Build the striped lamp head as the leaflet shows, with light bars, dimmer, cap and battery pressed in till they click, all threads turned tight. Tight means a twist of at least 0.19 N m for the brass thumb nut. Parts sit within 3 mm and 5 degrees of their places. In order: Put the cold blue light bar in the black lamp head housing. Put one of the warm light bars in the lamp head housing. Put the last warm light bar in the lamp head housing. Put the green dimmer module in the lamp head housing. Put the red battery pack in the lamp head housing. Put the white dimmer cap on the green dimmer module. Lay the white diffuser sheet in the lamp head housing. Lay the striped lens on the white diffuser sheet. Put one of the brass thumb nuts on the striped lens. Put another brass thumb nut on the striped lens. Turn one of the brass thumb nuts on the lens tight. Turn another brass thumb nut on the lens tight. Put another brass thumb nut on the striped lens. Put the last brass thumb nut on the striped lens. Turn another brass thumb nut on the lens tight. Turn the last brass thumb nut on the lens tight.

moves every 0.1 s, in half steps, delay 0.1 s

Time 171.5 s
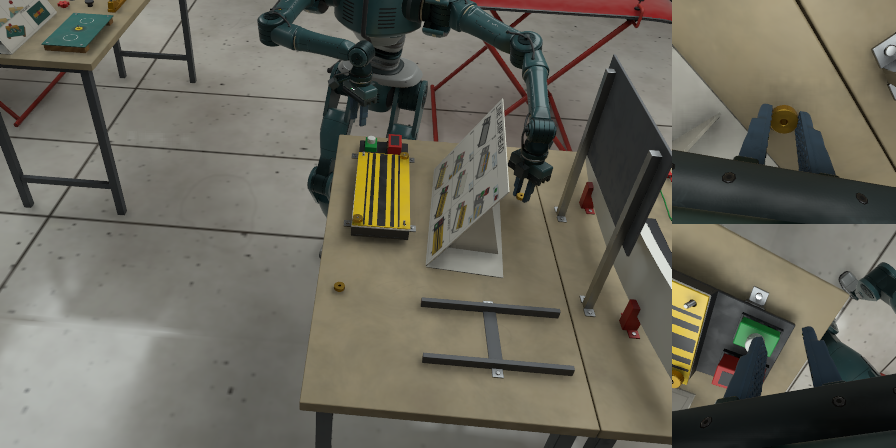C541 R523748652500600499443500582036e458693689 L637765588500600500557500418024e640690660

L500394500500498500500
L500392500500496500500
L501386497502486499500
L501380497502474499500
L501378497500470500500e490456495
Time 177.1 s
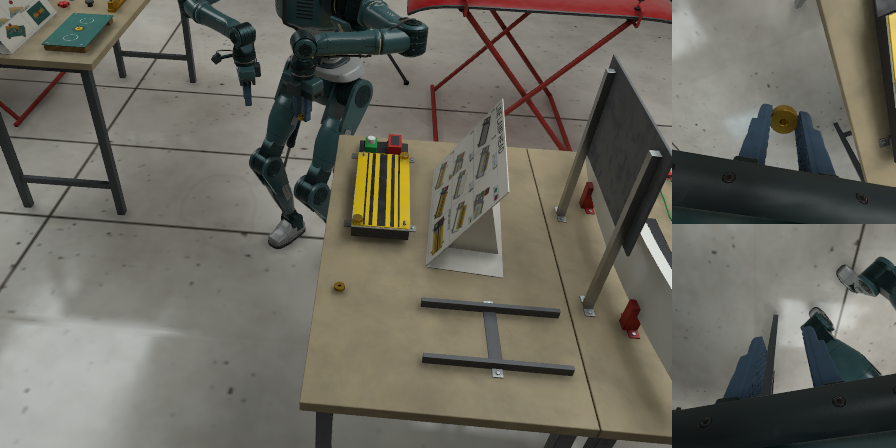C541 R437748676500600500475500597036e389693736 L483730625500600500577500436024e555677646

B536476563
B538475567
B541474570
B543473573
B544471575
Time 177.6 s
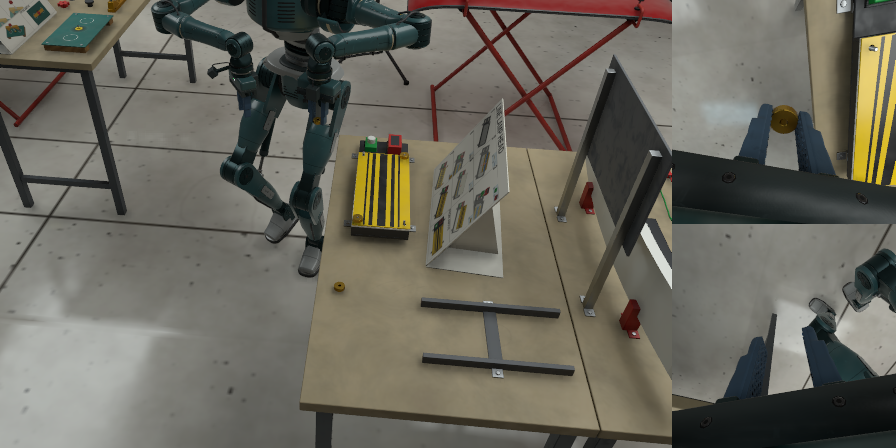C541 R437748658500600499452500588036e376693705 L494730620500600500590500457024e559677658

B545470579
B547470581
B548470583
B549469584
B550469585
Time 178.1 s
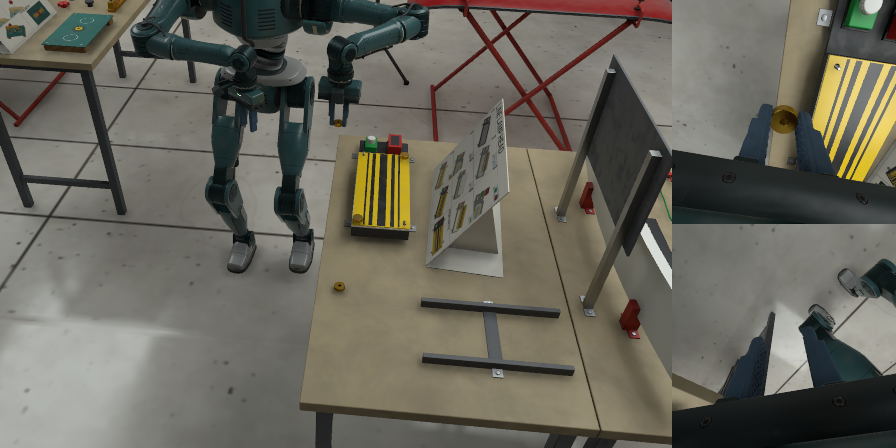C541 R443748637500600500428500569036e371693665 L509730618500600500599500486024e559677673

B551468586
B551468587
B550468587
B550468587
B551468587
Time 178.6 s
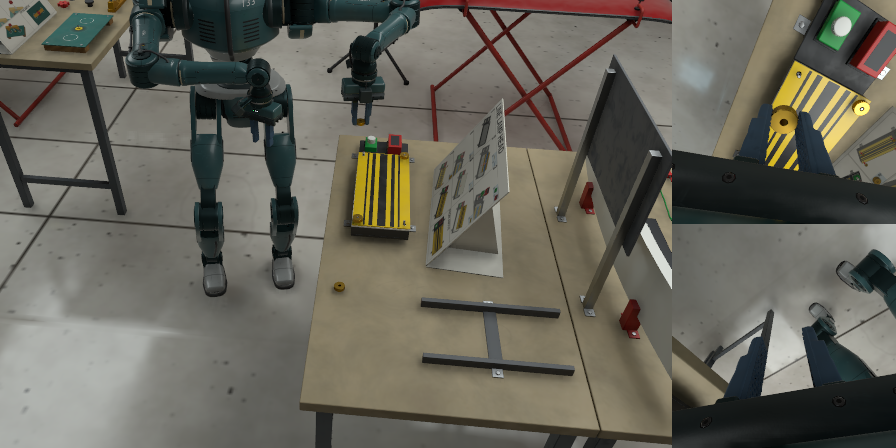C541 R456748618500600500409500542036e379693621 L525730621500600500598500518024e555677689

B550469586
B550469585
B549469583
B548469583
B546470581
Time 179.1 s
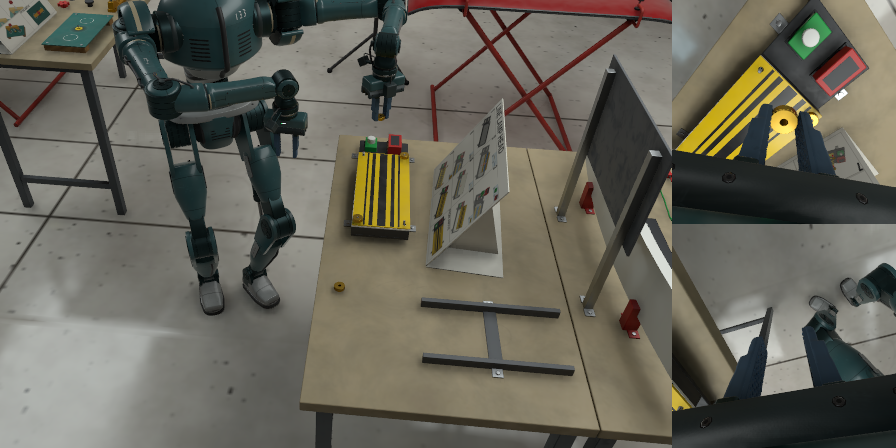C541 R474748604500600500401500512036e400693583 L538730629500600500587500548024e545677703

B545471578
B544472576
B542473572
B540474569
B538475567
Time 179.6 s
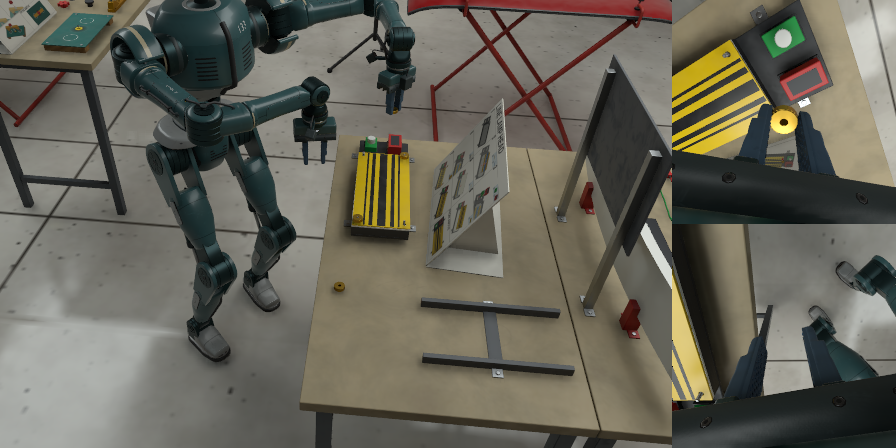C541 R493748597500600500401500483036e429693555 L548730639500600500570500571024e533677712

B536476563
B534477559
B532479555
B529481550
B526482546
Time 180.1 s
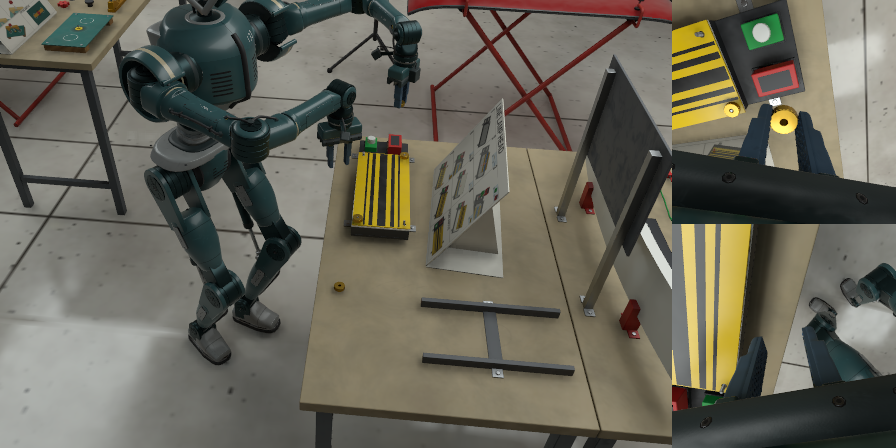C541 R509748596500600500408500461036e457693540 L553730649500600500553500585024e522677717

B523484542
B521485537
B518487532
B515489527
B512492522
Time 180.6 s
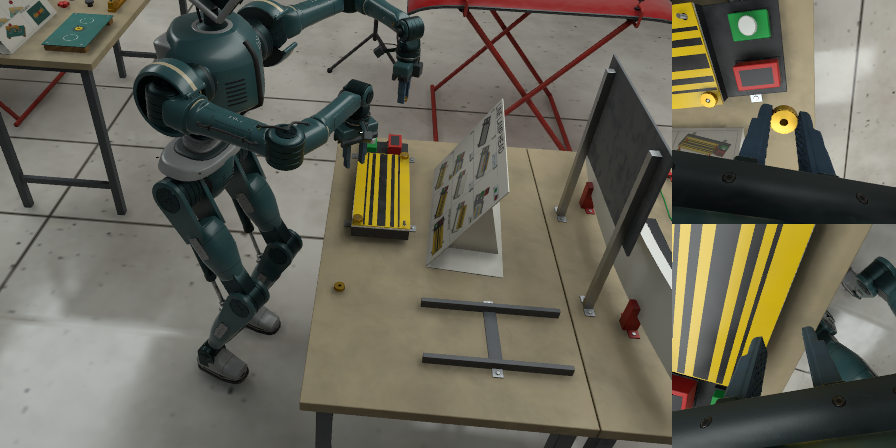C541 R520748597500600500414500449036e476693534 L555730655500600500540500592024e515677718

B509494516
B506495511
B503497506
hold
hold
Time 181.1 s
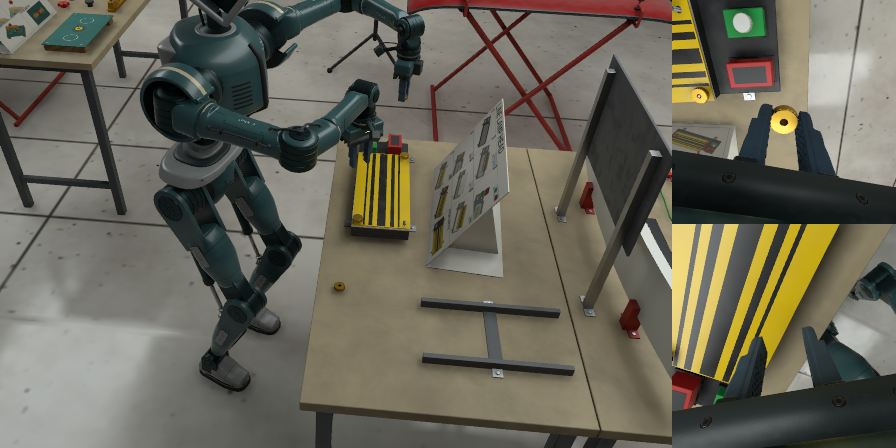C541 R523748597501600500417500445036e484693532 L556730657500600500536500593024e512677719

hold
hold
R497502471500484500514 L486506483500480500500
R492504442500466500500 L471514467500458500500
R489504413500450500500 L457520451501440502500
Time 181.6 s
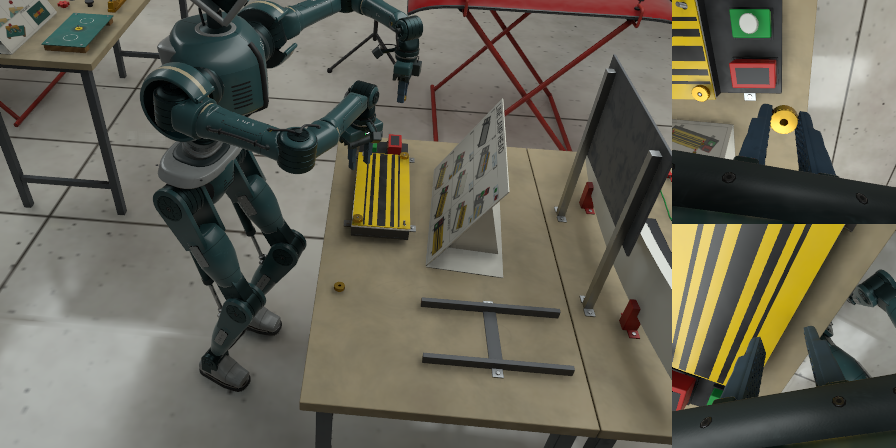C541 R522748594501600500421500438044e483693530 L554731655500600500526500597024e512677719

R488504395500438500500 L447524439501426502500
R487506387500434500500 L442526434501418502500
R486506383500432500500 L439528433500414500500e527496466
R484506383500430500500 L441528433498412501500e529492459
R484506383500430500500 L441526433498412501500
